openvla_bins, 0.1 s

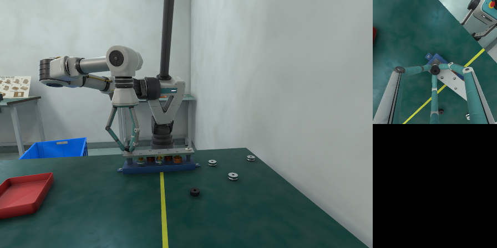R -199 80 697, 0 97 23, 95 -7 31, 21, tips 0 -16 199, 15 9 199, -15 7 199. Base. Camera 329, 0 -97 -24

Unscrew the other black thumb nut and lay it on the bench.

128 128 128 128 85 118 8 128 128 128 128 128 128 128 128 128 128 128 128
